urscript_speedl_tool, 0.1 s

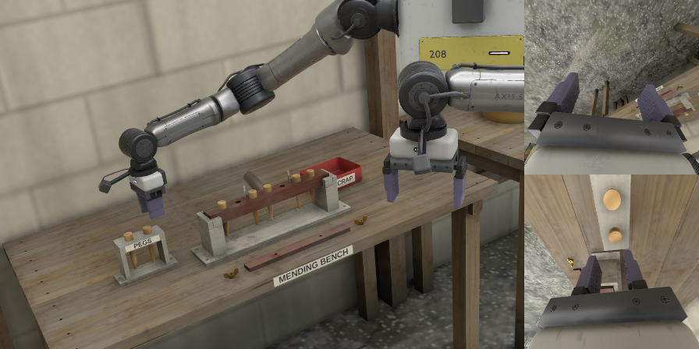R -364 694 1479, 1 100 0, -56 0 83, 37. L 203 474 953, 0 100 0, -91 0 42, 94. Base. Camera 862, -5 39 92, 99 13 0

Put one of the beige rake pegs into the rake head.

speedl(in_tool([0.056, 0.022, 0.048, 0.01, 0.02, 0.15]), a=5) # right
rq_move(154) # right
speedl(in_tool([0.000, 0.000, 0.000, 0.00, 0.00, 0.00]), a=5) # left
rq_move(0) # left
set_base([0.000, 0.000, 0.00])
